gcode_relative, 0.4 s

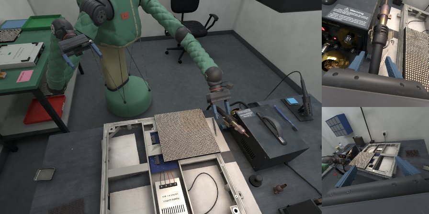R 482 -657 339, 92 -26 -29, -29 -96 -5, 110. L 1048 -384 82, 58 -50 -64, -65 -76 0, 60. Camera 1059 -1005 727, -35 57 -74, 84 54 2

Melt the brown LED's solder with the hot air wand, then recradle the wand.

T1 G91 G1 X-0.6 Y-0.1 Z0.2
T2 G91 G1 X-0.4 Y-0.8 Z0.4 A0.0 B0.0 C0.0 S15.6
